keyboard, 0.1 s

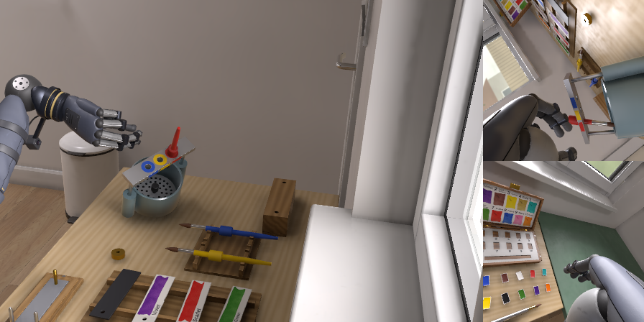R -409 392 476, 0 100 0, 58 0 -82, 96, tips 15 -12 123, 21 106 124, 4 106 125, -13 107 122, -28 104 102. L -199 468 1112, 88 21 43, -41 -15 90, 21, tips 15 -29 124, 24 -65 125, 6 -65 125, -10 -41 65, -21 -38 58. Base. Camera 1411, 2 42 91, 100 -4 0

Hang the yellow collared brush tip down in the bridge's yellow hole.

L> d10 r1 s7 k1 e1 j4 ring 0 1 1 little -1 -1 1
